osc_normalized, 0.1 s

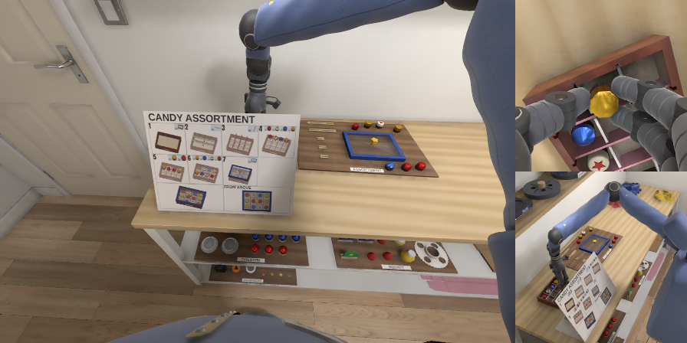R 774 86 60, -7 3 -100, -92 37 8, 17, tips 0 -21 176, 15 19 178, -15 19 178. Base. Camera 135 6 554, 66 8 -75, 11 -99 0

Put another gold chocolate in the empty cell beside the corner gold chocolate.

[0.000, 0.000, 0.000, 0.000, 0.000, 0.000, 0.96, 0.000, -0.019, 0.006, 0.000, 0.013, 0.006, 0.000, 0.019, 0.006, 0.000, 0.000, 0.000]
